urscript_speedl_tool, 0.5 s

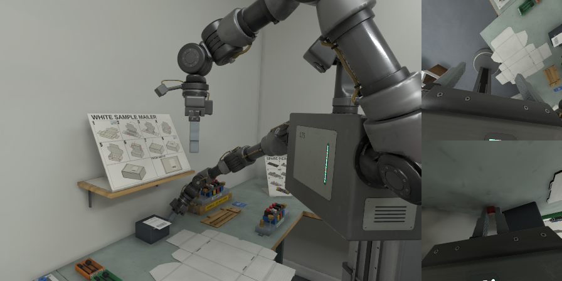R -213 585 1230, -60 71 -36, 52 0 -86, 17. L -41 88 630, 0 100 0, -8 0 100, 110. Camera 605, 0 12 99, 100 -3 0

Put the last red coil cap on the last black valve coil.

speedl(in_tool([0.032, 0.041, -0.143, -0.14, 0.12, -0.23]), a=5) # right
rq_move(235) # right
speedl(in_tool([0.000, 0.000, 0.000, 0.00, 0.00, 0.00]), a=5) # left
rq_move(0) # left
